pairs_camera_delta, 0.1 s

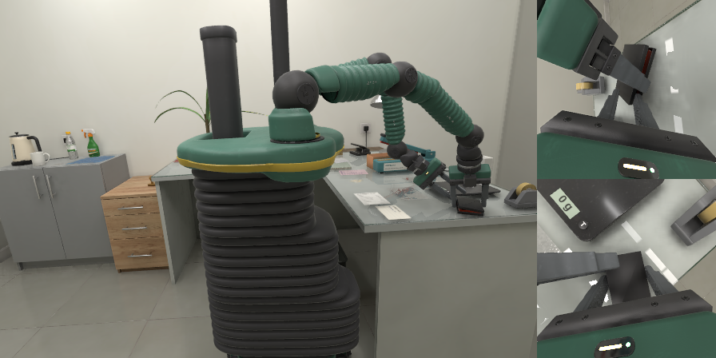R 693 82 1046, 31 82 49, 88 -5 -48, 75. L 679 56 1084, 75 63 -20, -49 73 48, 30. Base. Camera 1174, -6 -96 -26

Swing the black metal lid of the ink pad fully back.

R: position x=+0 y=+3 z=+2 rotation rx=-0.2 ry=+0.1 rz=-0.3 grip=-1 | L: position x=+1 y=-1 z=-1 rotation rx=-0.1 ry=+0.0 rz=+0.0 grip=-1
